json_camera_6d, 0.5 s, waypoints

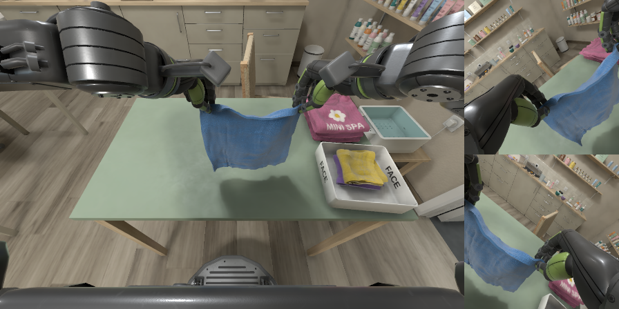R 151 -104 385, -15 41 90, -19 -90 39, 0, tips 15 43 123, 21 58 126, 4 56 125, -12 51 122, -28 53 110. L -54 -105 384, 16 42 90, -22 90 -38, 1, tips 18 -42 123, 20 -59 125, 4 -57 124, -12 -53 122, -27 -55 109. Base. Head 0 52. Camera 523, 0 -62 -79
{"right": {"position": [0.151, -0.104, 0.385], "rotation": [-0.971, 0.110, -0.212, -0.187, -0.903, 0.386], "gripper": 0.000, "thumb": [0.015, 0.043, 0.123], "index": [0.021, 0.058, 0.126], "middle": [0.004, 0.056, 0.125], "ring": [-0.012, 0.051, 0.122], "little": [-0.028, 0.053, 0.110]}, "left": {"position": [-0.054, -0.105, 0.384], "rotation": [0.963, 0.135, -0.233, -0.218, 0.899, -0.380], "gripper": 0.001, "thumb": [0.018, -0.042, 0.123], "index": [0.020, -0.059, 0.125], "middle": [0.004, -0.057, 0.124], "ring": [-0.012, -0.053, 0.122], "little": [-0.027, -0.055, 0.109]}, "base": [0.000, 0.000, 0.000], "head": [-0.001, 0.906]}

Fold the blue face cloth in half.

{"right": {"position": [0.153, -0.098, 0.390], "rotation": [-0.969, 0.112, -0.221, -0.192, -0.903, 0.384], "gripper": 0.000, "thumb": [0.018, 0.062, 0.114], "index": [0.020, 0.043, 0.120], "middle": [0.005, 0.050, 0.122], "ring": [-0.012, 0.051, 0.122], "little": [-0.028, 0.053, 0.110]}, "left": {"position": [-0.056, -0.100, 0.388], "rotation": [0.963, 0.135, -0.233, -0.218, 0.899, -0.380], "gripper": 0.000, "thumb": [0.018, -0.062, 0.114], "index": [0.020, -0.045, 0.120], "middle": [0.005, -0.052, 0.123], "ring": [-0.012, -0.053, 0.122], "little": [-0.027, -0.055, 0.109]}, "base": [0.000, 0.000, 0.000], "head": [-0.002, 0.906]}
